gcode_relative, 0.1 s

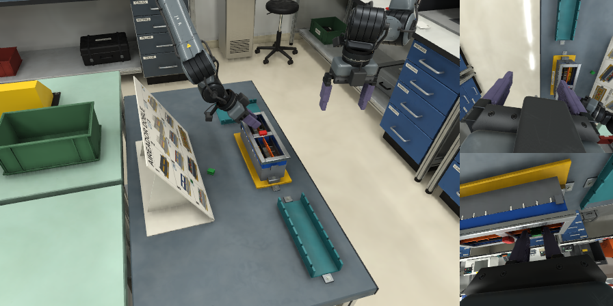R 279 -256 966, -15 68 -71, -98 -21 0, 29. L 461 -53 1154, 0 0 -100, 0 -100 0, 94. Base. Camera 1167 -388 1631, -74 4 -67, 5 100 1

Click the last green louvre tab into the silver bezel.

T1 G91 G1 X0.4 Y-1.5 Z7.3 A-1.1 B-1.0 C1.0 S29.4
